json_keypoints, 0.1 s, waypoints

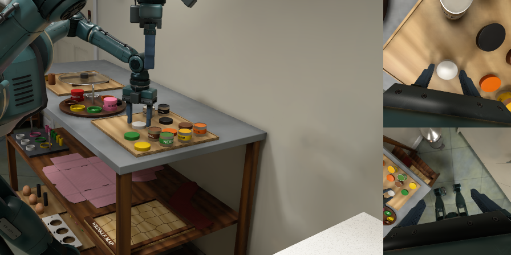R 413 -55 1168, 0 0 -100, 0 -100 0, 110. L 382 398 849, 0 0 -100, 92 -38 0, 60. Base. Camera 416 -1039 1368, 10 93 -35, 99 -8 6
{"right": {"points": [413.1, -54.9, 1288.0, 413.1, 10.0, 1168.0, 413.1, -120.0, 1168.1]}, "left": {"points": [381.9, 397.8, 969.3, 418.9, 382.9, 849.2, 344.7, 413.7, 849.4]}, "base": [0.0, 0.0, 0.000]}

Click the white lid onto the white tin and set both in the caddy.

{"right": {"points": [413.0, -54.9, 1288.2, 413.0, 10.1, 1168.2, 413.0, -119.9, 1168.3]}, "left": {"points": [382.0, 398.0, 963.7, 419.6, 382.7, 843.7, 344.4, 413.7, 843.7]}, "base": [-0.5, 0.1, 0.000]}
